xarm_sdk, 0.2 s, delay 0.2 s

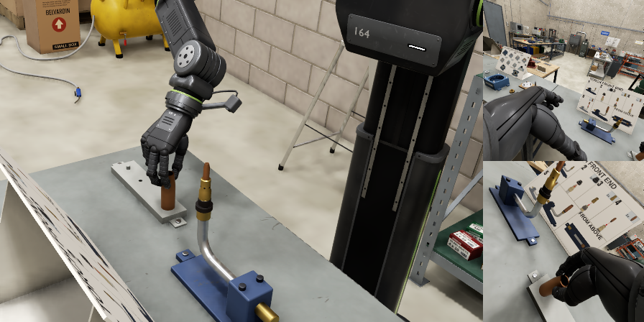R 564 -170 74, 0 0 -100, 99 11 0, 16, tips 13 24 104, 20 52 105, 5 53 105, -8 33 53, -18 33 48. L 399 313 401, 32 -71 -63, -89 -45 6, 81, tips 13 10 103, 18 -89 104, 3 -89 105, -11 -90 102, -24 -88 86. Base. Camera 1141 381 570, -71 -50 -49, -61 79 9
right.set_servo_cartesian([563.5, -169.7, 74.0, -179.9, 0.1, 96.4])
right.set_gripper_position(164)
right.move_thumb(12.8, 24.4, 103.9)
right.move_index(20.3, 52.0, 105.1)
right.move_middle(5.4, 53.1, 105.1)
right.move_ring(-8.3, 33.5, 52.6)
right.move_little(-17.6, 32.6, 47.8)
left.set_servo_cartesian([399.3, 312.7, 401.2, 174.8, -50.6, -59.1])
left.set_gripper_position(850)
left.move_thumb(12.6, 10.3, 103.3)
left.move_index(17.8, -89.0, 104.3)
left.move_middle(3.3, -89.5, 105.3)
left.move_ring(-10.6, -90.1, 102.1)
left.move_little(-23.7, -87.9, 85.8)
base.move(0.0, 0.0, 0.0)

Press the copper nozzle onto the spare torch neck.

right.set_servo_cartesian([564.4, -168.7, 139.9, -180.0, 0.1, 96.4])
right.set_gripper_position(8)
right.move_thumb(13.8, 40.7, 99.0)
right.move_index(18.8, 42.4, 102.4)
right.move_middle(5.2, 44.1, 101.3)
right.move_ring(-8.4, 33.5, 51.0)
right.move_little(-17.3, 32.7, 45.1)
base.move(0.0, 0.1, 0.0)
